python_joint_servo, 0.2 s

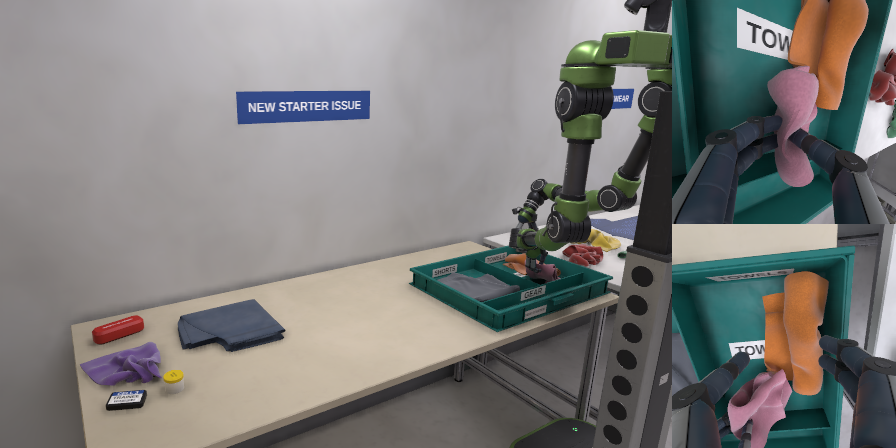R joints 4 11 79 40 -90 85, 544 -182 142, 5 -1 -100, 0 -100 1, 76, tips 0 -47 146, 12 46 146, -12 46 147. L joints -26 -8 80 79 -54 74, 382 -85 89, 13 -50 -86, 0 -86 50, 5, tips 0 12 144, 12 -10 144, -12 -10 144. Torso joints 841. Base. Camera -822 1582 815, 83 -48 -28, -50 -86 0
right.servo_j([0.066, 0.194, 1.383, 0.691, -1.578, 1.489])
right.gripper.move(0.076)
right.move_thumb(0.000, -0.047, 0.146)
right.move_index(0.012, 0.046, 0.146)
right.move_middle(-0.012, 0.046, 0.147)
left.servo_j([-0.458, -0.134, 1.392, 1.374, -0.949, 1.292])
left.gripper.move(0.005)
left.move_thumb(0.000, 0.012, 0.144)
left.move_index(0.012, -0.010, 0.144)
left.move_middle(-0.012, -0.010, 0.144)
torso.move(0.841)
base.move(0.000, 0.000, 0.000)

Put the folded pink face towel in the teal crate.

right.gripper.move(0.077)
left.servo_j([-0.445, -0.119, 1.374, 1.315, -0.956, 1.352])
left.gripper.move(0.000)
left.move_thumb(0.000, -0.005, 0.135)
left.move_index(0.012, 0.002, 0.140)
left.move_middle(-0.012, 0.001, 0.140)
